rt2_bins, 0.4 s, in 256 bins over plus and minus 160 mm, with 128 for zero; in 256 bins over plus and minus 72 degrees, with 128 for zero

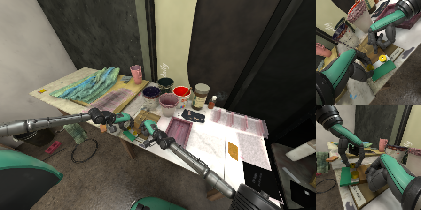R 470 261 33, 7 72 -69, 76 41 51, 0, tips 21 44 80, 17 50 125, 6 44 75, -10 40 66, -22 38 60. L 449 331 44, 1 -1 -100, -88 47 -2, 16, tips 16 -32 123, 24 -64 125, 6 -63 125, -10 -41 58, -21 -41 53. Base. Camera 139 25 595, 69 23 -69, 29 -96 -4

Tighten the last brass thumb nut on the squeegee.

0 128 128 128 128 128 128 255 128 128 128 128 128 128 128 128 128 128 128 128 128 128 128 129 130 128 128 128 84 251 128 128 128 128 128 128 128 128 128 127 127 127 128 127 127 128 128 128
